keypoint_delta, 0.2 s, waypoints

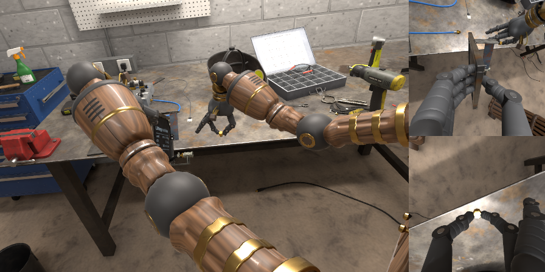R 10 535 785, -6 100 5, -95 -7 30, 10, tips 0 -14 145, 23 88 140, 0 14 146, -23 88 140. L -202 367 618, 30 81 51, 95 -20 -23, 7, tips 0 15 145, 23 -7 146, 0 -10 146, -23 -9 147. Camera 596, -6 57 82, 99 10 0

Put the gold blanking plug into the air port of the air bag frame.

R511498477457495531476490517t500515493i500496502m500477489r500496502 L500497499495501503508498500t500476488i500517490m500514494r500509497
